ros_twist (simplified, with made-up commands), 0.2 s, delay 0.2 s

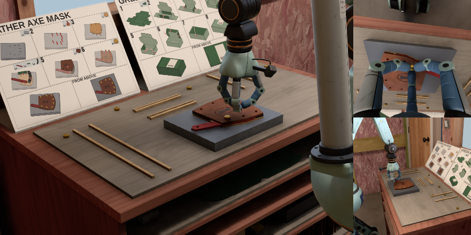R 300 43 73, 0 1 -100, 40 92 1, 9, tips 0 -12 132, 11 6 132, -11 6 132. Base. Camera -636 973 630, 72 -57 -40, -63 -77 -4

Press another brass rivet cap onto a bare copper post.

twist: {linear: {x: 0.003, y: -0.006, z: 0.002}, angular: {x: 0.00, y: 0.00, z: 0.00}}
gripper: {position: 0.000}
thumb: {thumb_x: 0.000, thumb_y: 0.000, thumb_z: 0.000}
index: {index_x: 0.000, index_y: 0.000, index_z: 0.000}
middle: {middle_x: 0.000, middle_y: 0.000, middle_z: 0.000}
cmd_vel: {linear: {x: 0.000, y: 0.000}, angular: {z: 0.00}}
